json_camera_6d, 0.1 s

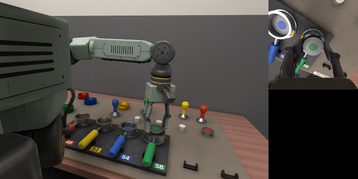R 76 123 506, -6 96 27, 97 -1 24, 55. Base. Camera 336, 6 -96 -27
{"arm": {"position": [0.076, 0.123, 0.506], "rotation": [-0.231, -0.279, 0.932, 0.971, -0.011, 0.237], "gripper": 0.055}, "base": [0.000, 0.000, 0.000]}

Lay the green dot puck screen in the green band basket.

{"arm": {"position": [0.076, 0.124, 0.506], "rotation": [-0.230, -0.279, 0.932, 0.972, -0.013, 0.236], "gripper": 0.053}, "base": [0.000, 0.000, 0.000]}
